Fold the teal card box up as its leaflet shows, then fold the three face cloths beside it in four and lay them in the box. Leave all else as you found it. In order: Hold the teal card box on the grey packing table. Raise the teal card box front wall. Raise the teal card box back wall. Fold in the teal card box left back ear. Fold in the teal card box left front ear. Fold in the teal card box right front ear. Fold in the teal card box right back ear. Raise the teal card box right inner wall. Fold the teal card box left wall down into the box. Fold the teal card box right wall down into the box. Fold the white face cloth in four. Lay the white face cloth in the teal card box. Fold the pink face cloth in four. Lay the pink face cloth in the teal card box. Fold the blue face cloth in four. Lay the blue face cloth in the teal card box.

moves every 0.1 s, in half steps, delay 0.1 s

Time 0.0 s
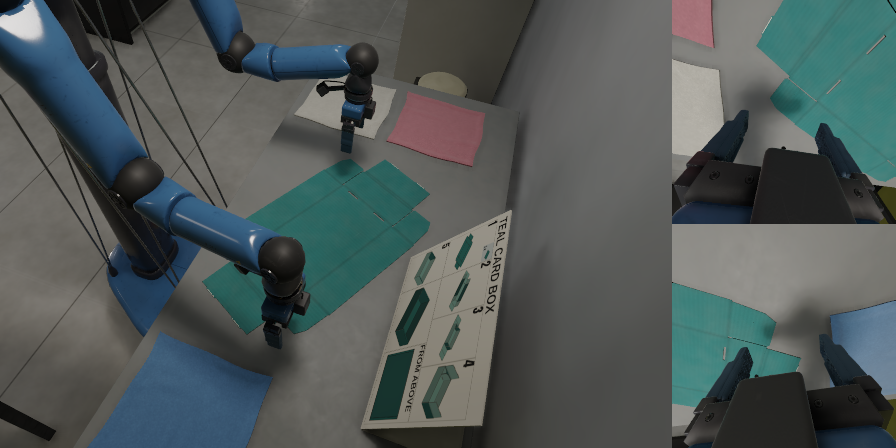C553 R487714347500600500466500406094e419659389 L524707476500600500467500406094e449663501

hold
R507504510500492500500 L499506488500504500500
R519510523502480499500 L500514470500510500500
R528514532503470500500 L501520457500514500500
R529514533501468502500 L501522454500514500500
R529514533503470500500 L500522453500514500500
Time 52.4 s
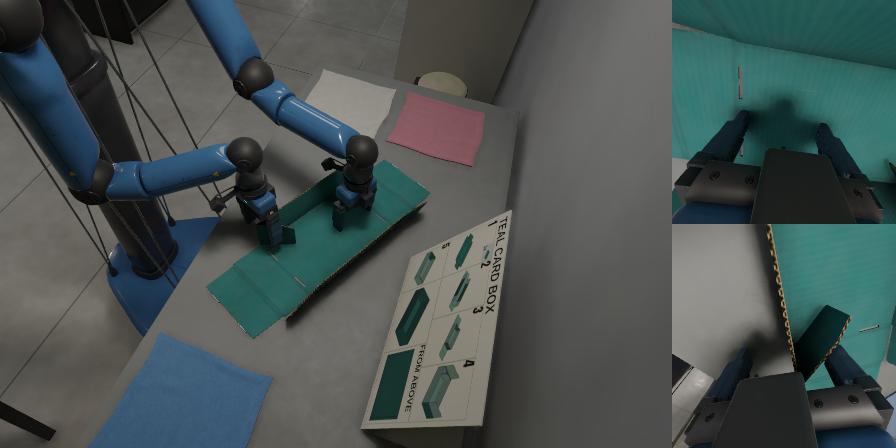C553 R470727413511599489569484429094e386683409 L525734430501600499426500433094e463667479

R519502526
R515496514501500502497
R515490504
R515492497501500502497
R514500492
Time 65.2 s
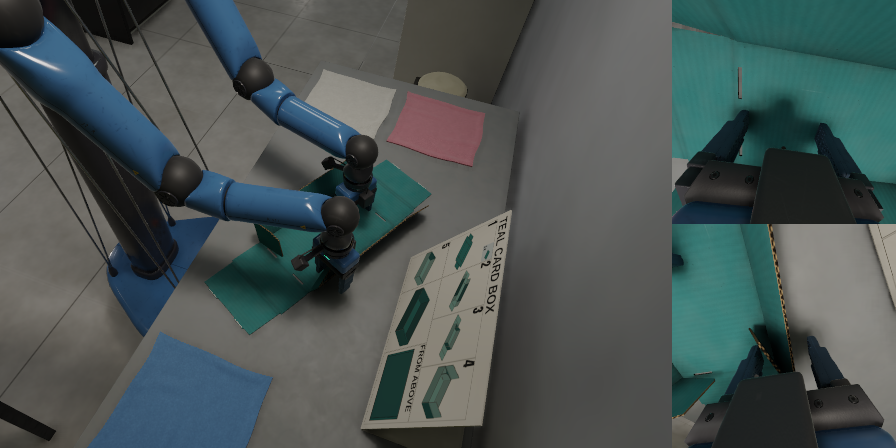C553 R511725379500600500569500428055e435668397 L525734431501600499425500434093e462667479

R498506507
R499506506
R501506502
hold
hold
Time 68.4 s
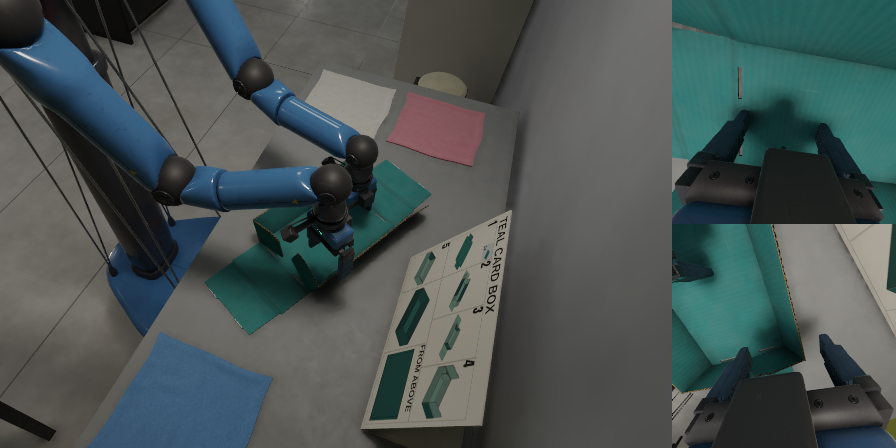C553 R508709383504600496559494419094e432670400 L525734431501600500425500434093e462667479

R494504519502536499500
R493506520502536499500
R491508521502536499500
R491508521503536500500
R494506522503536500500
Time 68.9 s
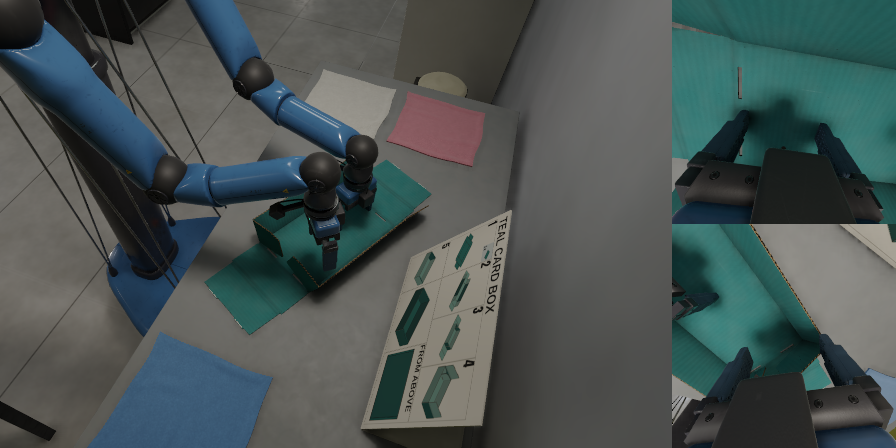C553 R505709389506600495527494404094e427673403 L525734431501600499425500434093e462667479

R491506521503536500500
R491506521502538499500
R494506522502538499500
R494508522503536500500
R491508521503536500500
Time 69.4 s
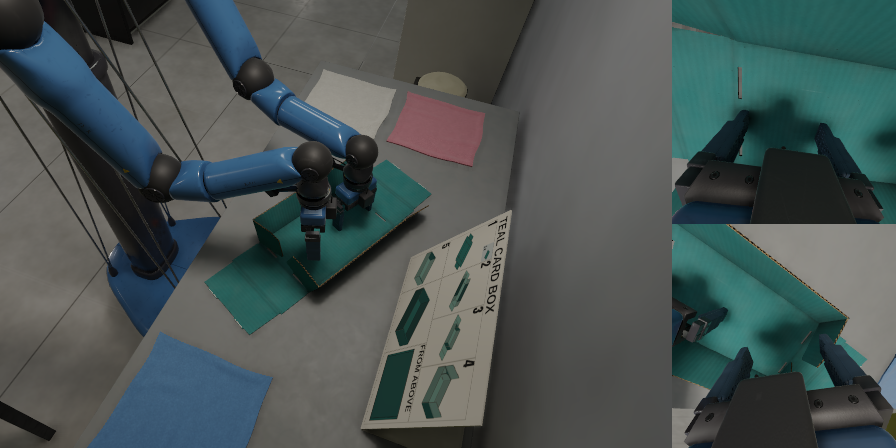C553 R501709396505600495492495400094e423675405 L525734430501600499425500434093e462667479

R491508521502536499500
R494508519502536499500
R496518518506536501500
R499528516507536502500
R501538512505536504500
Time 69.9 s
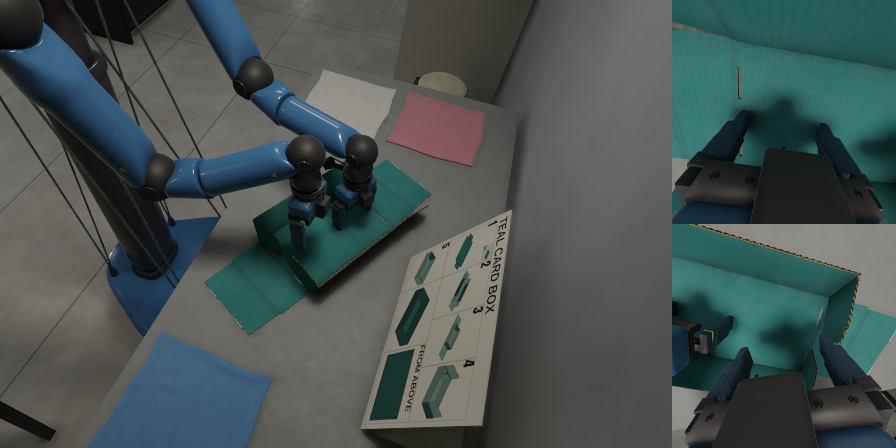C553 R498712402504600496458498409094e420676407 L525734430501600499425500434093e462667479

R501544509506534505500
R503550508506532505500
R504556505505532504500
R504566502504528502500
R504570499501520502500
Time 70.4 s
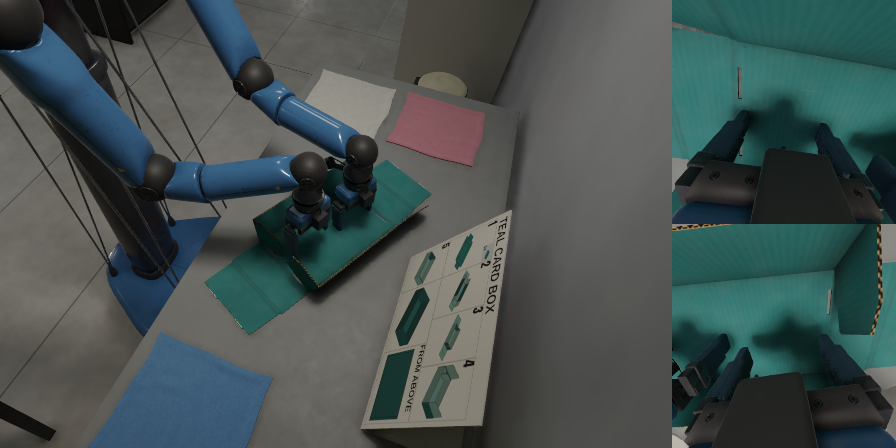C553 R497724405500600500431500427094e418677408 L525734430501600499425500434093e462667479

R504548499500510500500
hold
hold
hold
hold
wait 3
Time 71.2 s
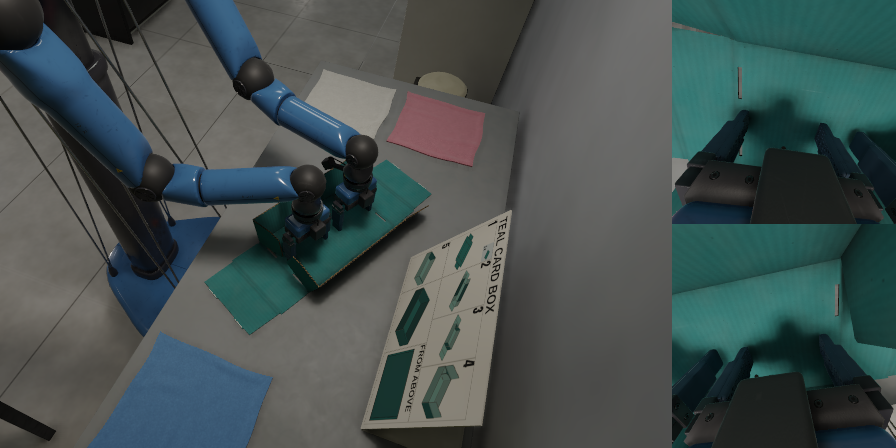C553 R496732405501600500427501432094e417677408 L525734430501600499425500434093e462667479

R506502495
hold
R506504498
hold
R506508498
R506512498
R506514498
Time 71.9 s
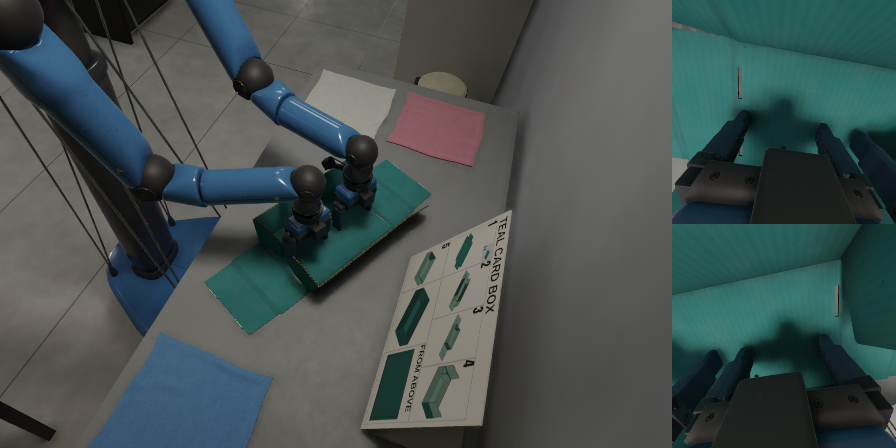C553 R497732405501600500427501432094e417677408 L525734430501600499425500434093e462667479

R506512498
R506510498
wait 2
L492542503
R506508498 L492532503
R506510498 L492524503
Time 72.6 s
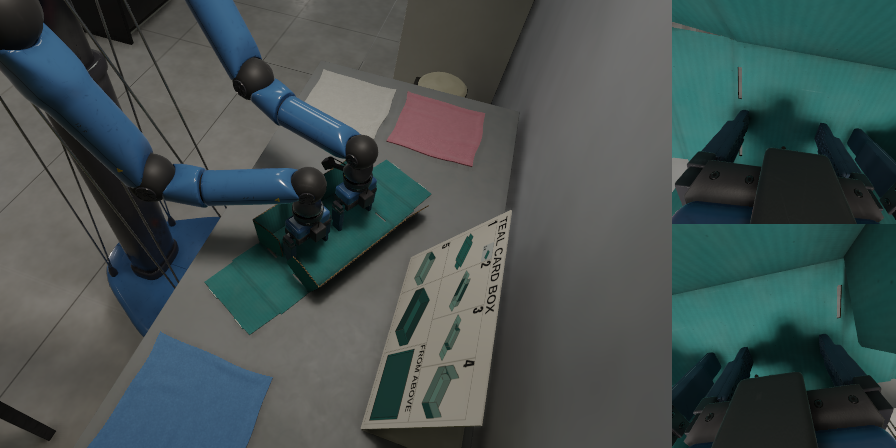C553 R497733405500600500427500432094e418677408 L525734430501600499425500434093e462667479

L492518503
L492516503
R505510496
hold
hold
L491516504501498502500
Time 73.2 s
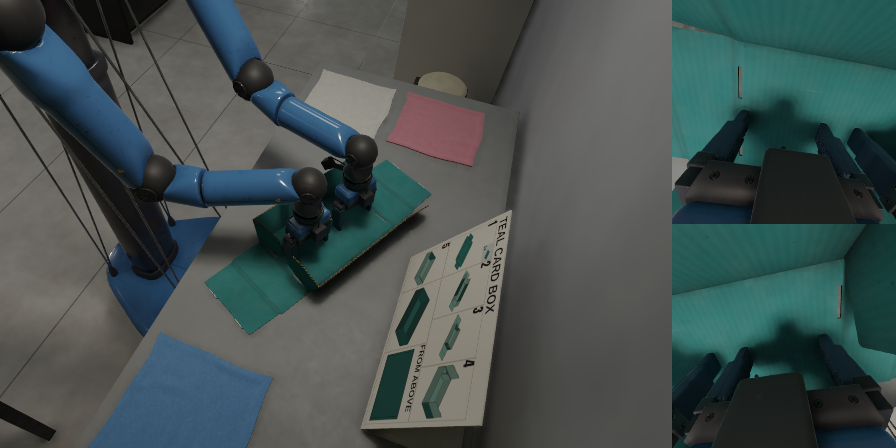C553 R497733405500600500427500432094e417677408 L525733431501600499425500434094e462667479

R503510498 L489514505
R500508497500496500500 L486514508502496503500
R497508500500492500500 L483514510501492502500
R494508499500490500500 L478512514501490502500
R490508500500488500500 L472512516501488502500
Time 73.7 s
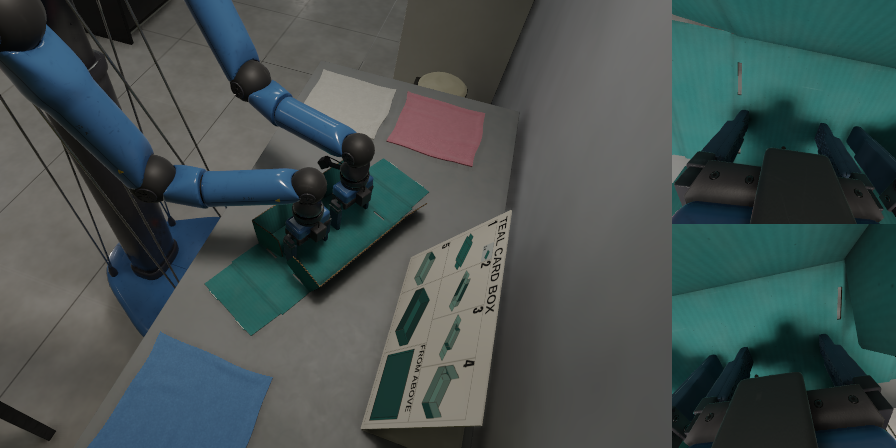C553 R496733405500600500429500430094e417678408 L523733432501600499428500430094e460669481

R488508501500486500500 L469510518501486502500
R487508502500484500500 L467510519501484502500
R486508501500482500500 L464510519501482502500
R484508502500480500500 L463510520501482502500
R485508503500480500500 L460510520501480502500
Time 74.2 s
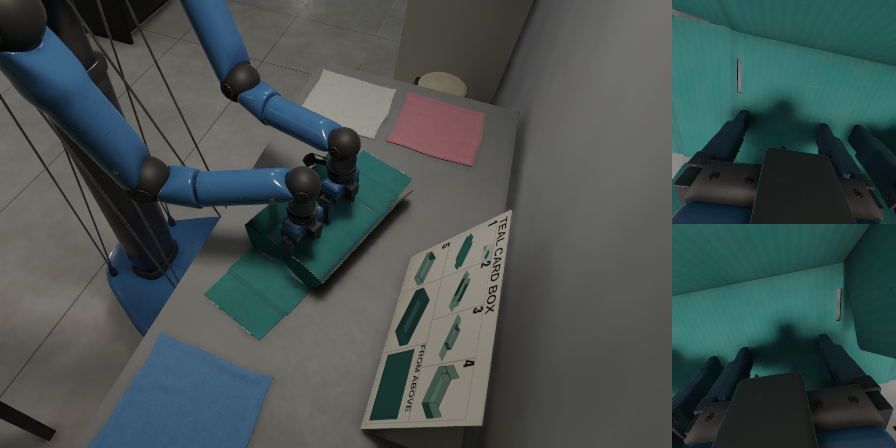C553 R493733405500600500440500420094e414679408 L515733436501600500439500420094e453674486

R484508505500480500500 L458508521501480502500
R484510505500480500500 L460510520501482502500
R485510503500482500500 L463510517501482502500
R485510503501482502500 L465510516501484502500
R488508504501484502500 L466510515501486502500
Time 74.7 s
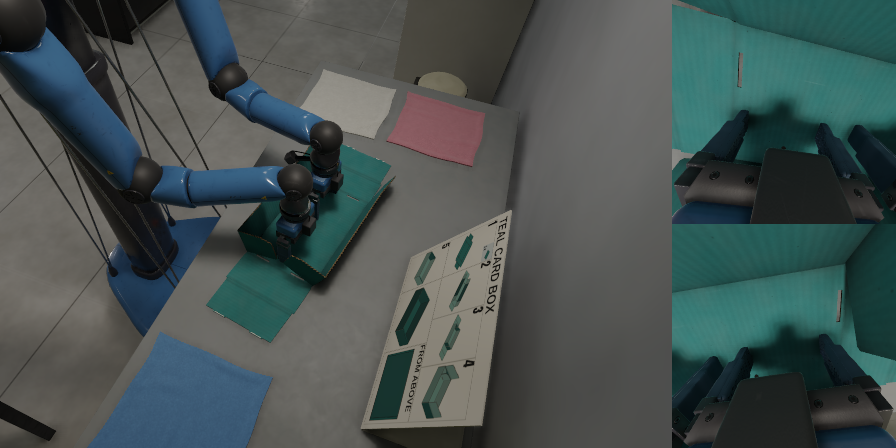C553 R489733406500600500456500410094e410680408 L505733441501600500455500411094e444678492

R490508503500486500500 L472508513501488502500
R492508503500490500500 L477508512501490502500
R492510503500492500500 L481508509501492502500
R494510502500494500500 L486508505501494502500
L491508504
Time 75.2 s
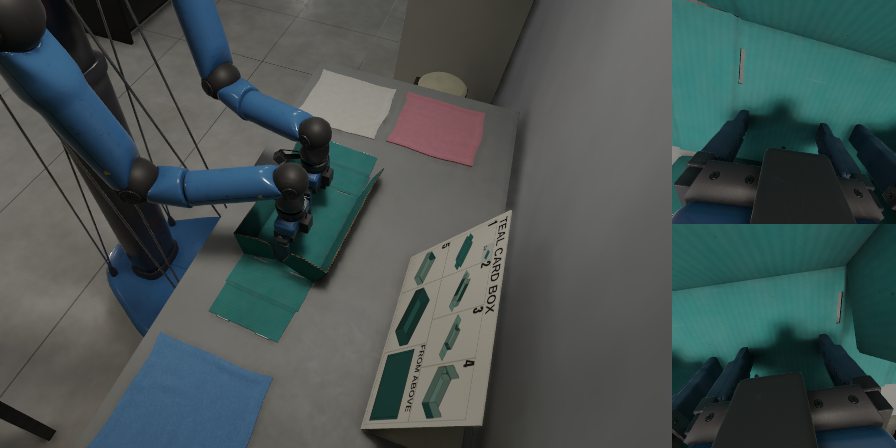C553 R487733407501600500465500406094e408680409 L499733444501600500464500407094e439680496

hold
hold
R497512500
R497518500
R497524500
R497526500
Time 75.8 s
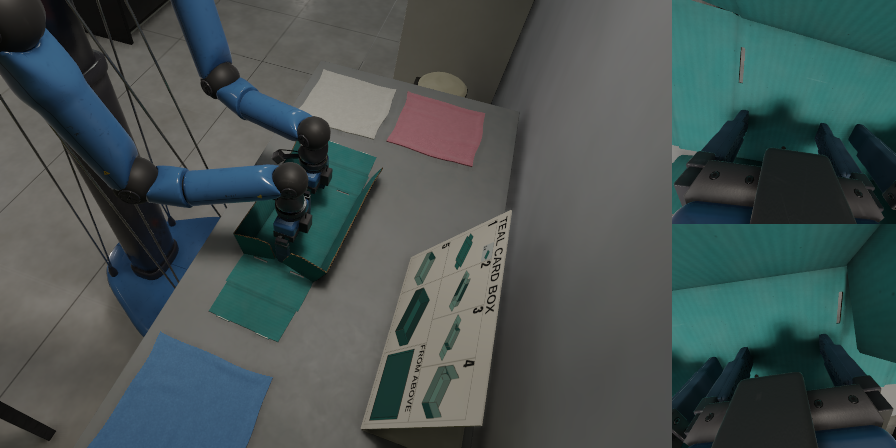C553 R487733407501600500466500406094e408680409 L499733444501600500465500406094e438680496

R497528500
hold
hold
R497530500 L506476498500506500460
L508450497500514500460
L517442493499524496460
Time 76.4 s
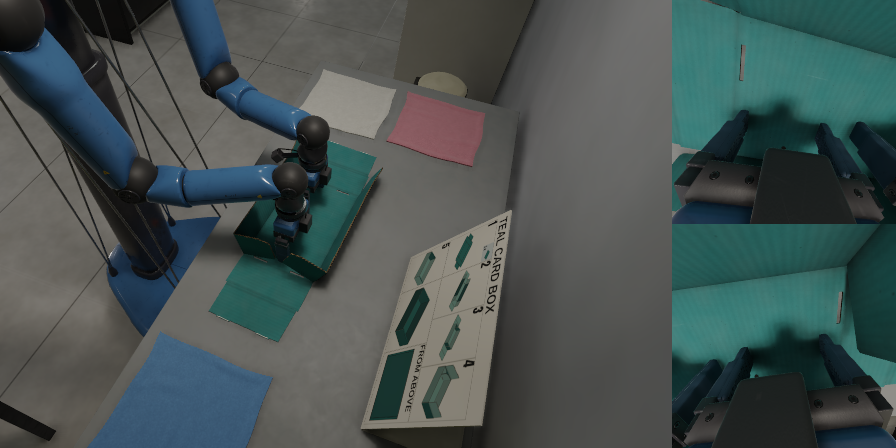C553 R487733407501600500466500406094e408680409 L498732444501600500463500407094e438681496

L521448492500532493500
L524452492500534493500
L528458494499534496460
L536470498500534497460
L544482505503534500500
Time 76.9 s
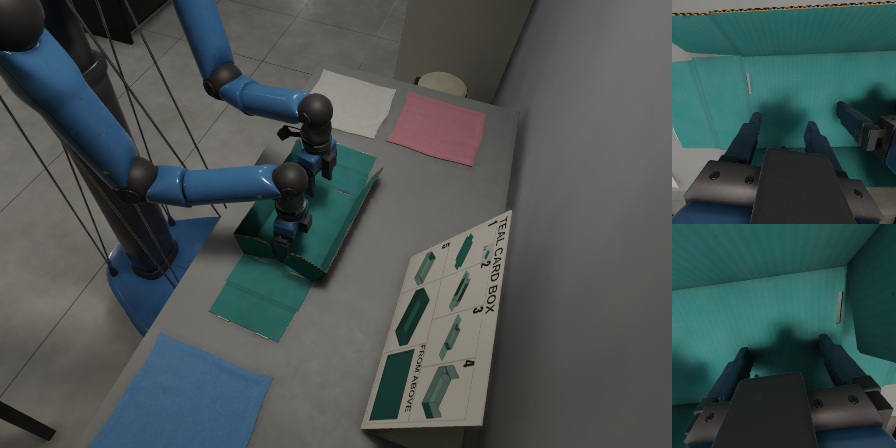C553 R487733407501600500466500406094e408680409 L503717443506600497438502421055e441679494

L545486511504534502500
L547488513503536500500
L548490512503536500500
L547490510503534500500
L547492510501534502500
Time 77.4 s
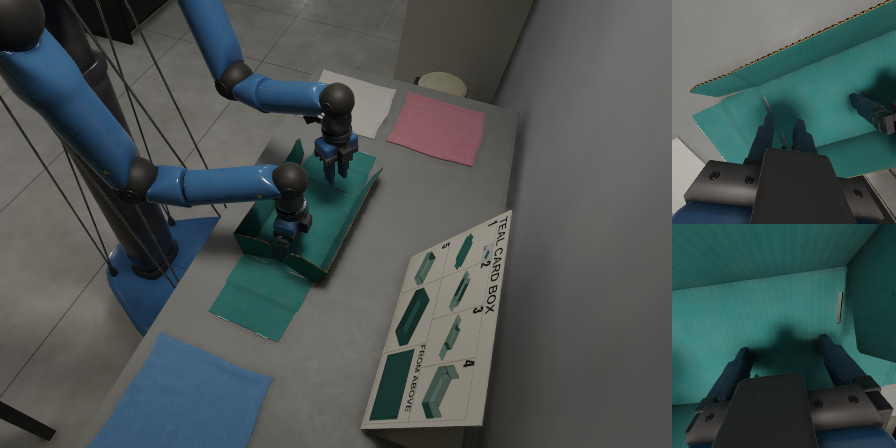C553 R487733407501600500466500406094e408680409 L515712446505600498416503446028e449676491

L548496512502534503500
L547500510504534505500
L549502509504534505500
L549502509502534503500
L547502510502534503500
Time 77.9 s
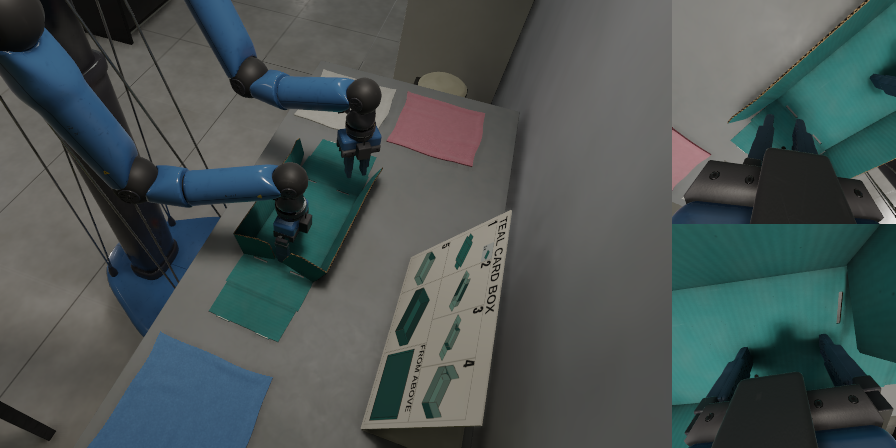C553 R487733407501600500466500406094e408680409 L527710449501600499403501477028e460672488

L547502510504536505500
L549502509502534506500
L549504509502534506500
L550504511504534505500
L551510509503534508500
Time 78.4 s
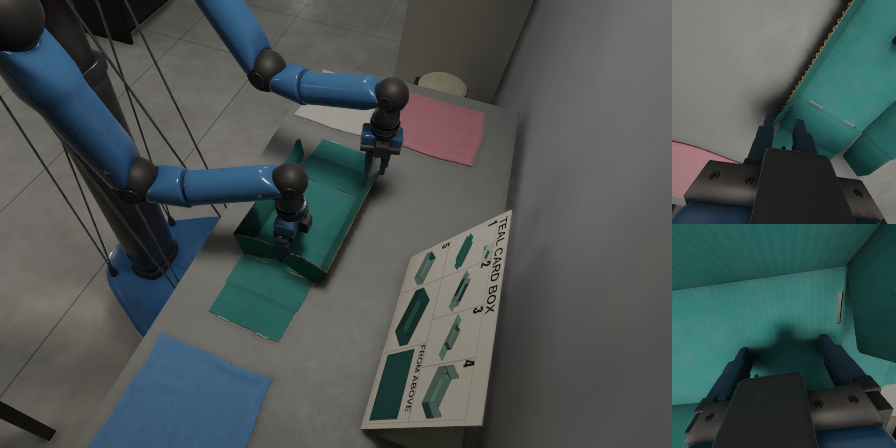C553 R487733407501600500466500406094e408680409 L539711452497600501401497510028e471664486

L553518508503532510500
L550530508503528510500
L544540505503524510500
L528556504502514506500
L512570503
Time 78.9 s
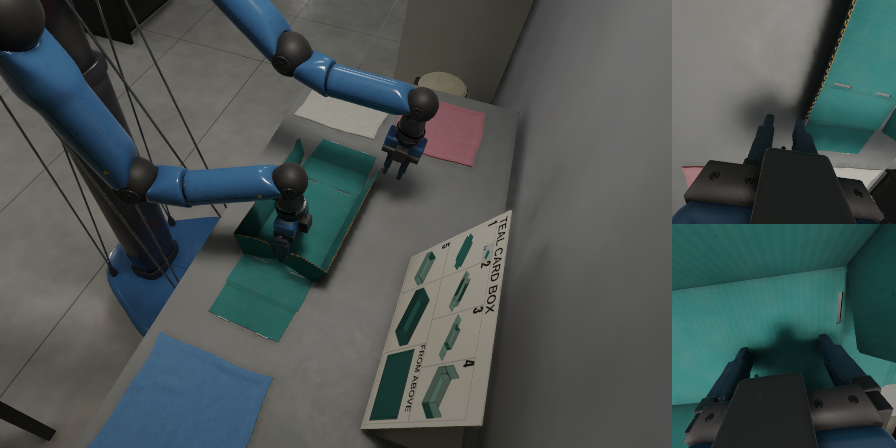C553 R487733407501600500466500406094e408680409 L551716454488599506408487538028e486649482

L503554500500500500500
L503522498
hold
L503506498
hold
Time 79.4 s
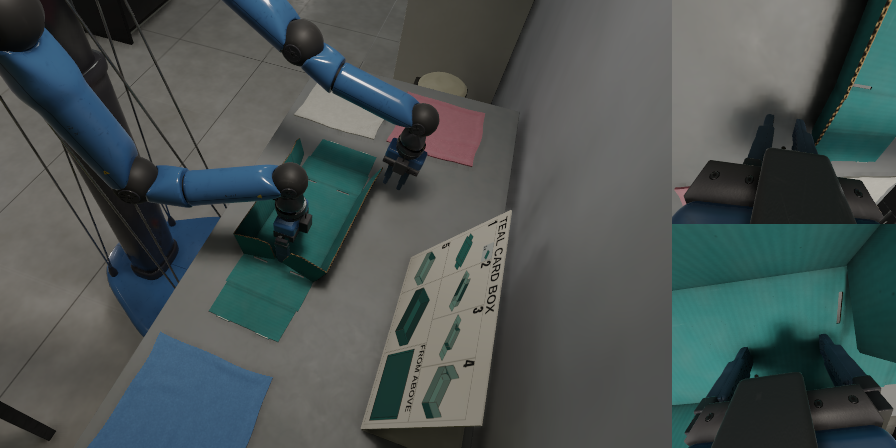C553 R487733407501600500466500406094e408680409 L552726455488599506409486539028e490643481

L504504499500500500540
L504506499500500500540
L502510499501500502540
L498510501501500502540
L494506502500500500540
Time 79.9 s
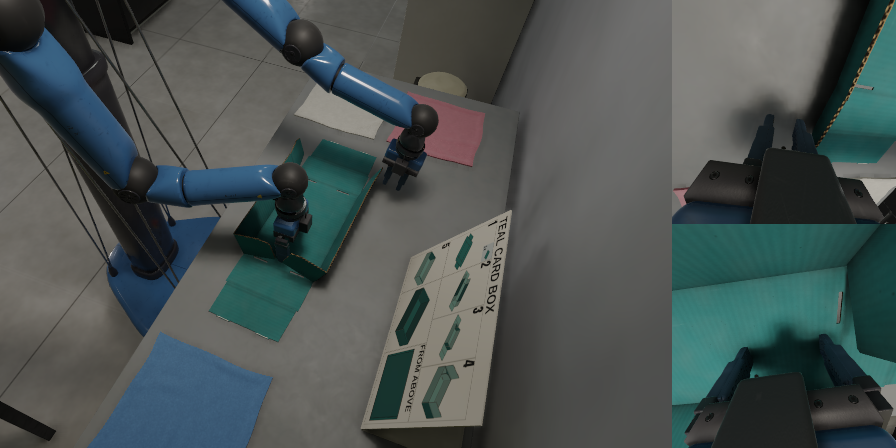C553 R487733407501600500466500406094e408680409 L552727455488599506409486539028e491642481

L492504503500500500540
L492504503500500500540
L491504504500500500540
L489504505501500502540
L488510501501500502537
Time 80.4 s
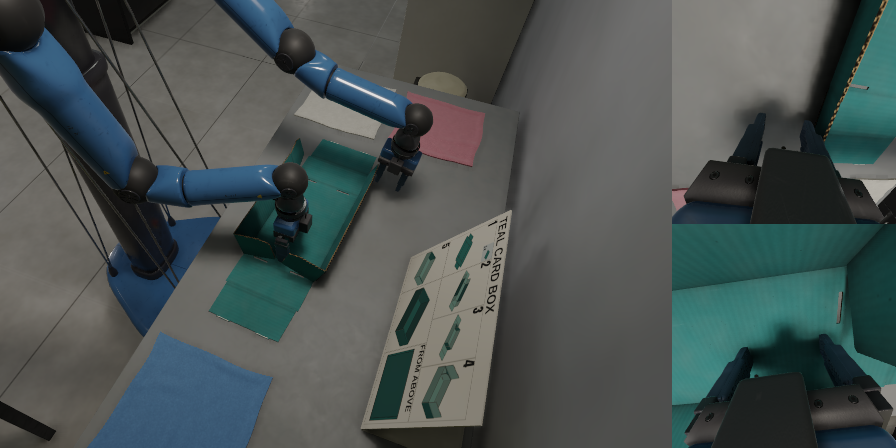C553 R487733407501600500466500406094e408680409 L549727456488599506409487539057e485650483

L485516496
L472514496
L459506495
L468504496
L488504497
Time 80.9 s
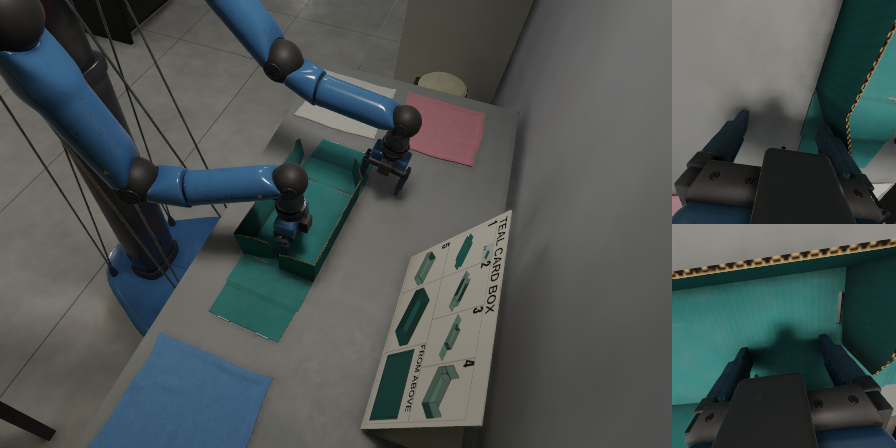C553 R487733407501600500466500406094e408680409 L542729456488599506409486539094e478659485

hold
hold
L483504490
L464504482
L460504472
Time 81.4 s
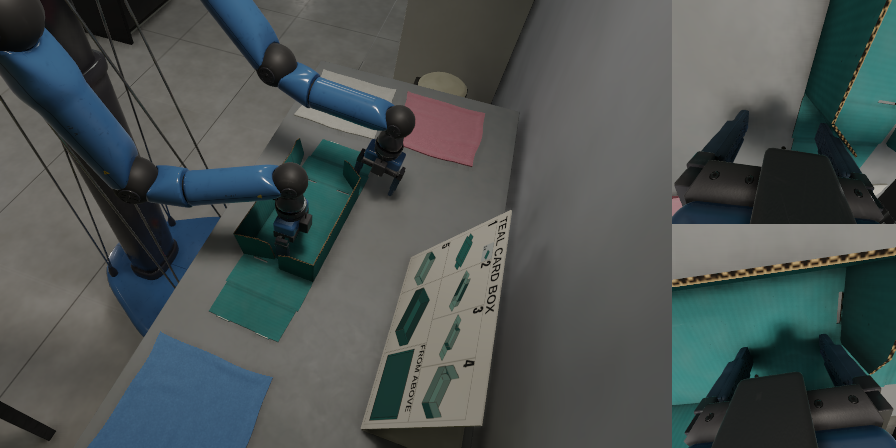C553 R487733407501600500466500406094e408680409 L538729455488599506409486539094e474662485

L467504462
L477504455
L486502451498500501460
L498502450498500501460
L506502454500500500460
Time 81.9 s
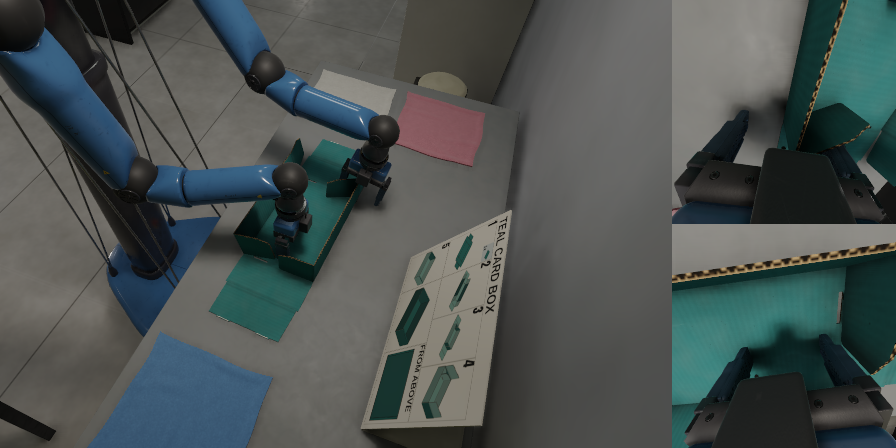C553 R487733407501600500466500406094e408680409 L529729445488599506409487540094e469665482

L506504461
L503502470
L499496481500498500460
L497492490500498500465
L495496496
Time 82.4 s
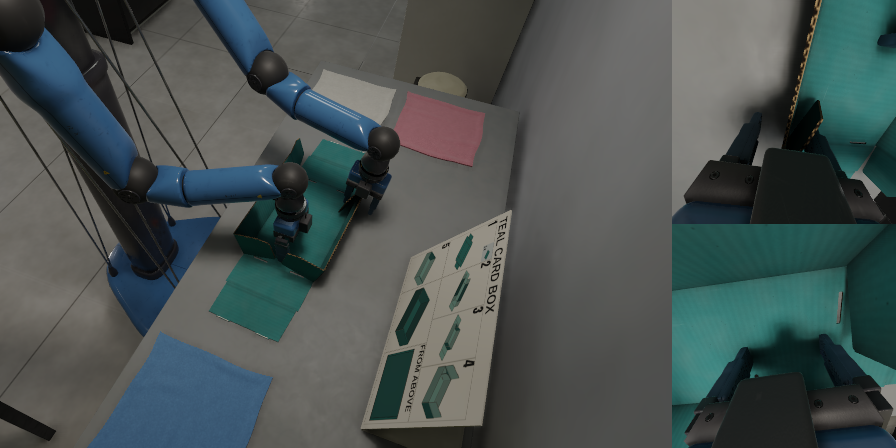C553 R487733407501600500466500406094e408680409 L529728436488599506409487539054e471661477

L493500500
L492502503
L494504505
L495504504
L498504501
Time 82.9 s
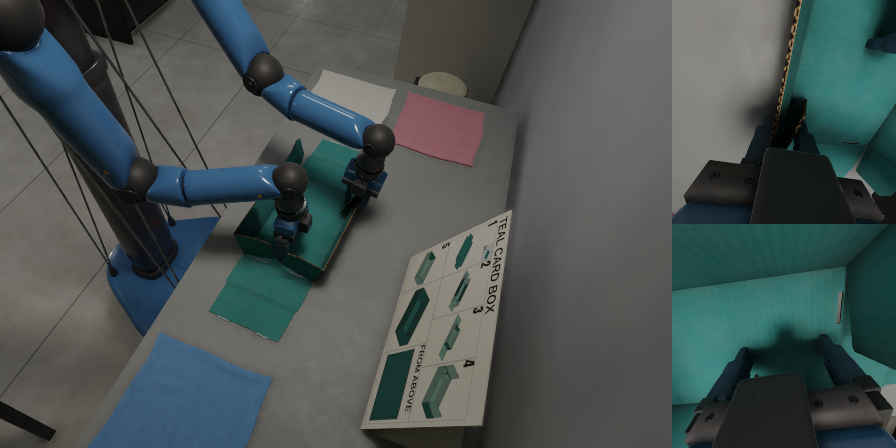C553 R487733407501600500466500406094e408680409 L526727437488599506409487539032e468663478

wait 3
L503504498
hold
L505506496
L506508495
hold
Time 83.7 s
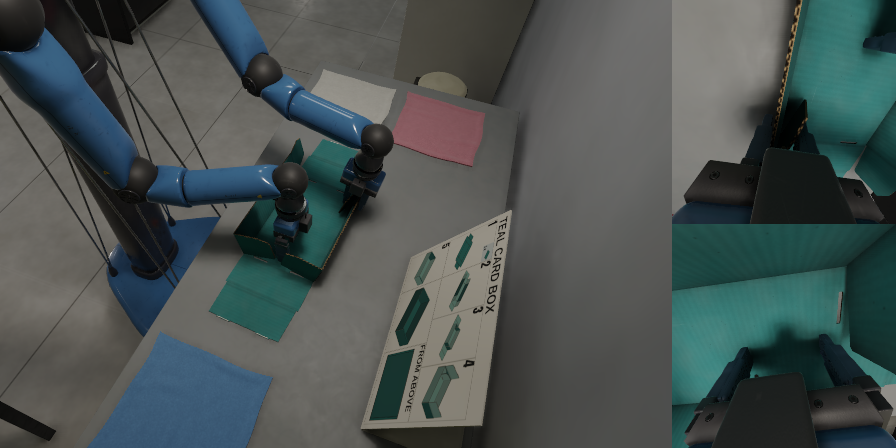C553 R487733407501600500466500406094e408680409 L525727437488599506409487539032e467664478

hold
hold
L506504498501500502540
L509504499501500502540
L512502499500500500540
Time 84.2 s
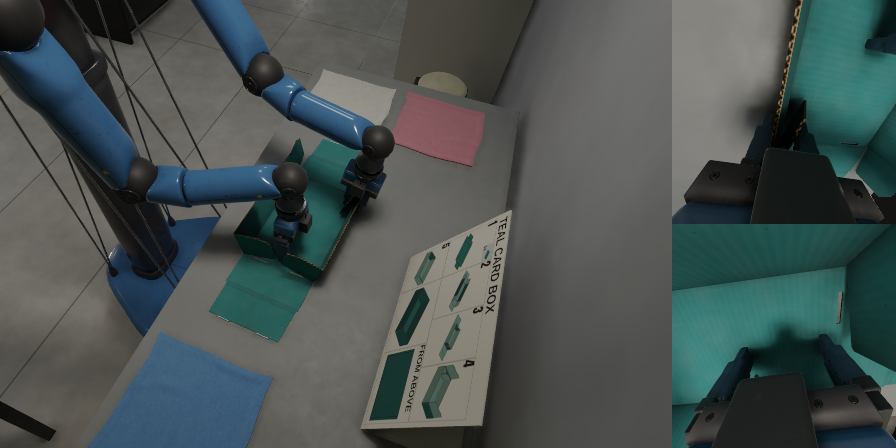C553 R487733407501600500466500406094e408680409 L526728437488599507409486539032e469663478

L514502499500500500540
L516502501498500501540
L517504503498500501540
L516510508500500500531
L513514515
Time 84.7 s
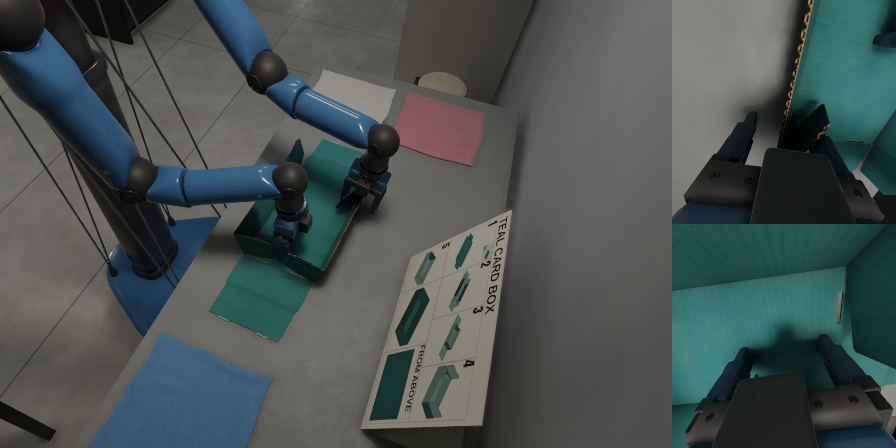C553 R487733407501600500466500406094e408680409 L529728437487599506409486539078e470661478

L507512527
L504506539
L507504547
L510502547
L508496548
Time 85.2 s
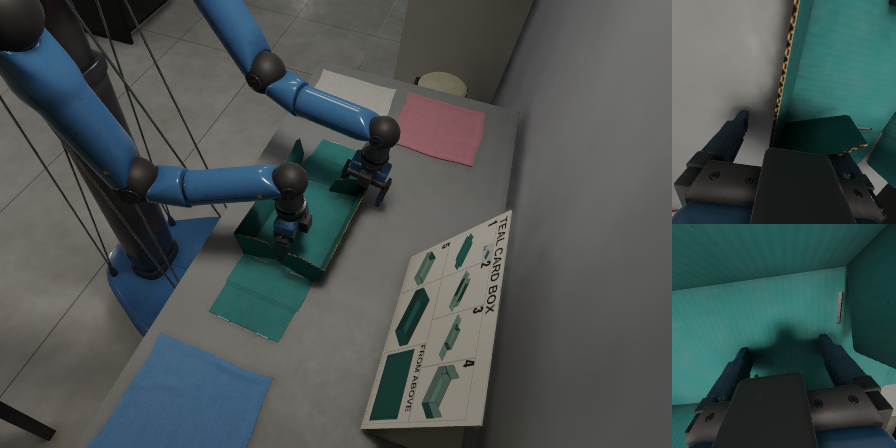C553 R487733407501600500466500406094e408680409 L530729447488599506409487539094e469664483

L504486549500500500500
L484478546497500492500
L464472546494500482500
L451468545491500477500
L447466546491500477500
